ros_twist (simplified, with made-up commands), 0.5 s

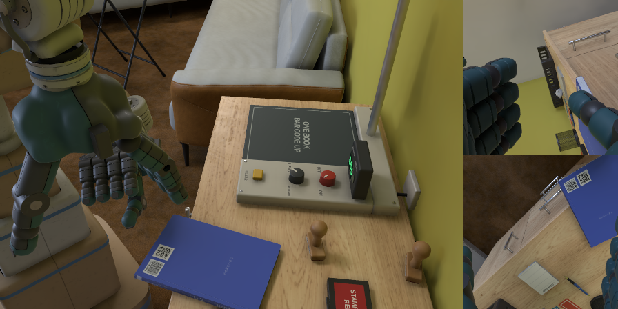R 653 33 288, 0 0 -100, 0 100 0, 156, tips 0 -96 181, 43 93 184, 14 93 184, -14 93 184, -43 93 184. L 468 121 84, 81 -58 -8, 8 25 -96, 58, tips 0 47 181, 43 -37 184, 14 -37 184, -14 -37 184, -43 -37 184. Camera 1063 -74 681, -61 48 -63, 62 78 0

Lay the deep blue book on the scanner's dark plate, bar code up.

right_twist: {linear: {x: 0.000, y: 0.000, z: -0.001}, angular: {x: 0.00, y: 0.00, z: 0.00}}
right_gripper: {position: 0.156}
right_thumb: {thumb_x: 0.000, thumb_y: 0.000, thumb_z: 0.000}
right_index: {index_x: 0.000, index_y: 0.000, index_z: 0.000}
right_middle: {middle_x: 0.000, middle_y: 0.000, middle_z: 0.000}
right_ring: {ring_x: 0.000, ring_y: 0.000, ring_z: 0.000}
right_little: {little_x: 0.000, little_y: 0.000, little_z: 0.000}
left_twist: {linear: {x: 0.013, y: 0.108, z: -0.122}, angular: {x: -0.38, y: 0.16, z: 0.70}}
left_gripper: {position: 0.040}
left_thumb: {thumb_x: 0.000, thumb_y: -0.013, thumb_z: -0.002}
left_index: {index_x: 0.000, index_y: 0.011, index_z: -0.002}
left_middle: {middle_x: 0.000, middle_y: 0.011, middle_z: -0.002}
left_ring: {ring_x: 0.000, ring_y: 0.011, ring_z: -0.002}
left_little: {little_x: 0.000, little_y: 0.011, little_z: -0.002}
